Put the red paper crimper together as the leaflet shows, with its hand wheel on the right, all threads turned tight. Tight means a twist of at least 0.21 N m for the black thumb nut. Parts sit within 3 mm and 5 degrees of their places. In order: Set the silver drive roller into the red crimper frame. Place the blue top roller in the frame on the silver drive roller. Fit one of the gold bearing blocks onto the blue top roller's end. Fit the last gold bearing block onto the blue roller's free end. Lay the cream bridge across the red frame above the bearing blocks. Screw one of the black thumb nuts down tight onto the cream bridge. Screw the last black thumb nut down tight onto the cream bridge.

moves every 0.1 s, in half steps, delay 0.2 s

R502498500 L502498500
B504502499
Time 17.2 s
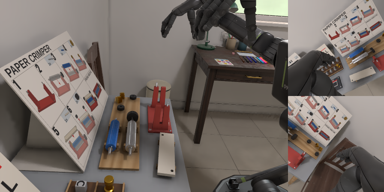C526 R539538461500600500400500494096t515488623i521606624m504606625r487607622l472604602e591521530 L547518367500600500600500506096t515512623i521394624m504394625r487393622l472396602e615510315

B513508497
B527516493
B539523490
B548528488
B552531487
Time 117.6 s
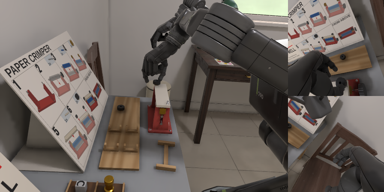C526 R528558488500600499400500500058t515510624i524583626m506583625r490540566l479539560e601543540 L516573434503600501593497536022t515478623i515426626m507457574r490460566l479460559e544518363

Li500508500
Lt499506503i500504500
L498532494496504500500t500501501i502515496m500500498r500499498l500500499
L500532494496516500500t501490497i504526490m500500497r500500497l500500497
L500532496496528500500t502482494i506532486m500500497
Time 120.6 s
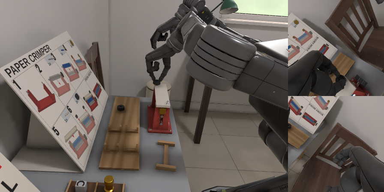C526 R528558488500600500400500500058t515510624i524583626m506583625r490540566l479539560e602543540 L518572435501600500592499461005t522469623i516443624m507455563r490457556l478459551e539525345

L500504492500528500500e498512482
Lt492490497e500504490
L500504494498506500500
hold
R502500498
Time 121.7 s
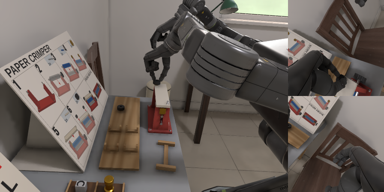C526 R528558488500600499400500500058t515510624i524583626m506583625r490540566l479539560e602543540 L518572435501600500582499443004t525468623i516444624m507455563r490457556l478459551e539528341

hold
hold
L502498498500500500500
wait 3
Lt495490497
L500500494500502500500t495492497i502509496m499500501r500500501l500500501
L500504492498504500500t493500500i500498500m499501505r500500503l500500503
L500504492498504500500t492508501i499487501m499501510r500502508l501502507
L500504492498498500500t492510502i499484502m500501508r500502505l501502504
L500504494500466500500t492512501i498483502m500500505r500501503
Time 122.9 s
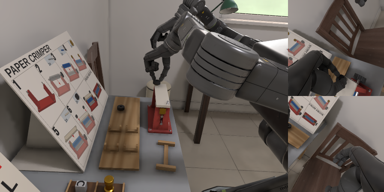C526 R528558488500600499400500500058t515510624i524583626m506583625r490540566l479539560e602543540 L518572435501600500582499443004t523469623i517443624m506456566r490458558l478459553e539528341

L502502496500432500500t493510501i499493501m500500502r500500502l500500502
L504496500500410500500t496505500i500499500m500500502e510460572
L502496500500404500500t499500500i500501500r500500502
L502496500500402502500t502498500r500500502l501500501
L502498498498408502500
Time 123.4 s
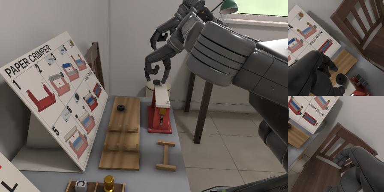C526 R528558488500600499400500500058t515510624i524583626m506583625r490540566l479539560e602543540 L518573434502600500598498483025t513482625i515427626m506457574r490459564l478460558e540524348

L502498498498440500500i500501500
L502498498500474500500r500501501l500500501
Lt500499500
L502498496
L502498498500500500500
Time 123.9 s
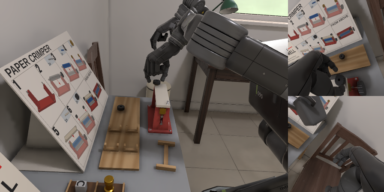C526 R528558488500600499400500500058t515510624i524583626m506583625r490540566l479539560e602543540 L518573434501600500594499534023t515479625i515427626m506457574r490460566l479461559e542521363

L504502500t500494500i500506500
L508510500t500489500i500512500
L510512498t500496499i500505499
Lt501489497i501510497m500500498r500499498l501500498
Lt502480493i503519492m500500497r500500497
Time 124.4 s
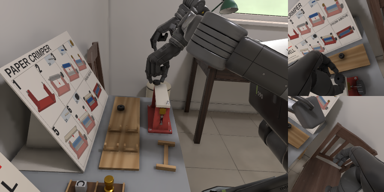C526 R528558488500600499400500500058t515510624i524583626m506583625r490540566l479539560e602543540 L519574434501600500594499534014t515474625i515434626m506457574r490460566l478461560e542522363

L502500498t502474491i504525490l501500497
L502500498500508500500t501482494i503517494m500500497r500500497
L502500498500520500500t499491498i501508498m500500497r500500497l501500497
L502498498500530500500t500490497i502509497m500500497r500500497e498496478
L502498498500534500500t499487496i502513496m500500497r500500497l500500498
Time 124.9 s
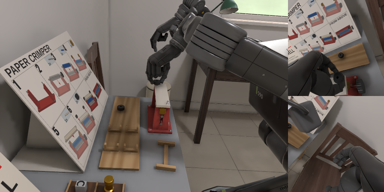C526 R528558488500600499400500500058t515510624i524583626m506583625r490540566l479539560e602543540 L519575434501600500595499531011t516472624i515435624m506457571r490460563l479460557e542522363

L502500498500536500500t499484495i503516495m500500497r500499497l500500498
L502500498500536500500t498481494i503519493m500500497l500500498
L502498498502536500500t498479493i503522492m500500497r500499497l500499498
L502498500502536500500t498476492i504524491m500500497l500499498
L502498498500534500500m500499498r500499498
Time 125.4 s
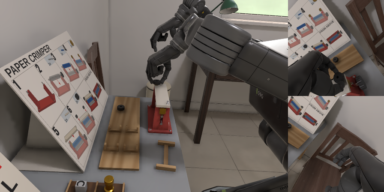C526 R528558488500600499400500500058t515510624i524583626m506583625r490540566l479539560e602543540 L519575434501600499600499503011t518471623i515435624m506457566r490459559l479460553e541522356

L502498498500536500500t497474491i505526490l500499499
L502498498500530500500t496475491m500499499r499498499
L502500498502522500500
L500498494500514500500
L496498490500512500500t501476491i493517492e500500486
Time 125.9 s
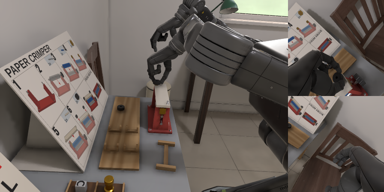C526 R528558488500600499400500500058t515510624i524583626m506583625r490540566l479539560e602543540 L520575435502600500597498476005t518468623i526441624m506455563r490458556l478459551e539525349

L492498488500510502500
L492498486500510502500t502477491i495516493
L490496480498512502500t502478491i499519491
L490496478498520500500
L490496476498526500500t498487495i501517493
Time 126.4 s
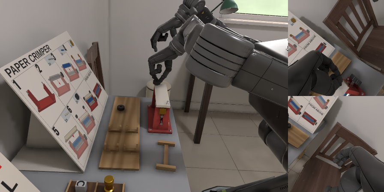C526 R528559489500600499400500500058t515510624i524583626m506583625r490540566l479539560e602543540 L521575437501600501593499464000t519459621i518445623m506455563r490457556l478459551e539525347

L494496478498530500500t495496499i499513495
L494496480498532502500t494499501i499512496
L492498478498532502500t494503502i499509497
L492498478498532500500t494507503i500506498e500510476
L492498478498530500500t493509503i499503499
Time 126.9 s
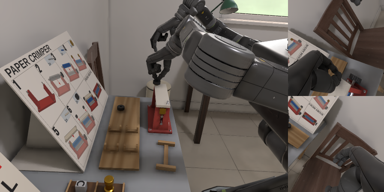C526 R528558488500600499400500500058t515510624i524583626m506583625r490540566l479539560e601543540 L520575437501600500581499442000t523450619i518445624m506455563r490457556l478459551e538529342

L492498478498530500500t492511504i499502500m500500501r500500501
L492500478498532502500t491513505i499501500m500500502r500500502l501500501
L492500480498532502500t491514505i499501500m500501504r500501503l501501503
L492500480498532500500t491515506i499500500m500501505r500501504l501501503
L492500480498532500500t490516506m500501505r500501504l500501503
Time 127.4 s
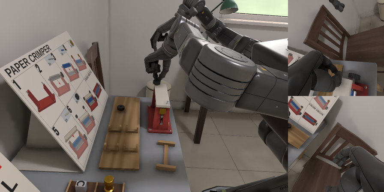C526 R528558488500600499400500500058t515510624i524583626m506583625r490540566l479539560e601543540 L520575437501600500561500421000t525449618i516442625m507455564r490457557l478459552e538532337

L492498482498532500500t490517506m500500504r500501503l500501503
L492498482498532500500i500501500m500500503r500501503
L492498482498532500500i500501500m500500502l501501502
L494498482498534500500t489519507m500500502r500500502
L494498484498534502500i500501500l501500501e498512504
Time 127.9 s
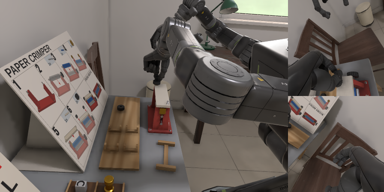C526 R528558488500600499400500500058t515510624i524583626m506583625r490540566l479539560e601543540 L520575436501600500537500407000t526447617i516440626m507457570r490459563l478461556e537538335

L494498484498534500500t489520507r500500501l500500501
L494498484498534500500m500500501
L494498484498532500500i500501499l500500501
L494496484498532500500r500500501
L492496484498534500500
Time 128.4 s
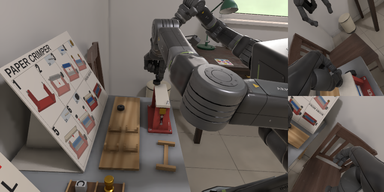C526 R528558488500600499400500500058t515510624i524583626m506583625r490540566l479539560e601542540 L520575436500600499509499400000t526445616i515440626m507457572r490459564l478461558e537542337

L492496484500534500500
L492496484500534500500t489524509i500501500m500500502r500500501l500500501
L492496484500534500500t487529509
L492496484498528500500t485534510i500501500
Lt483539510
